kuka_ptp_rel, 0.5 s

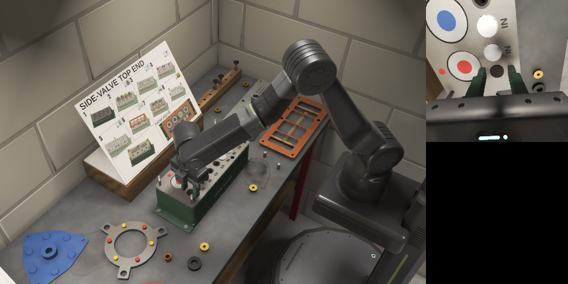R joints -48 46 75 0 59 -36, 479 374 123, 0 0 -100, -100 9 0, 37. Torso joints 463. Base. Camera -27 996 1149, 39 -58 -71, -82 -57 0

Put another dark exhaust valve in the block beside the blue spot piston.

PTP_REL {A1 3.40, A2 -3.24, A3 0.37, A4 0.02, A5 2.86, A6 -3.41}
